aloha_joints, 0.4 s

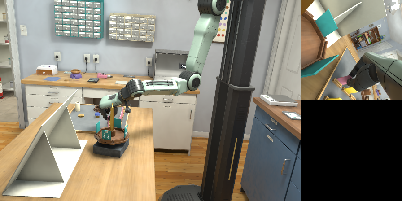R joints -24 8 87 -47 -75 35, 603 58 81, 0 -47 -88, 96 -24 12, 0, tips 19 46 149, 22 64 151, 8 52 89, -13 48 80. Torso joints 829. Base. Camera 639 1329 601, -19 -93 -31, -98 18 6
[-0.419, 0.141, 1.516, -0.824, -1.306, 0.606, 0.00, 0.019, 0.046, 0.149, 0.022, 0.064, 0.151, 0.008, 0.052, 0.089, -0.013, 0.048, 0.080, 0.829, 0.000, 0.000, 0.000]

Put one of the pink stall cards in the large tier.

[-0.477, 0.276, 1.483, -0.729, -1.311, 0.479, 0.00, 0.020, 0.056, 0.145, 0.023, 0.054, 0.147, 0.008, 0.052, 0.083, -0.013, 0.049, 0.074, 0.829, 0.000, 0.000, 0.000]
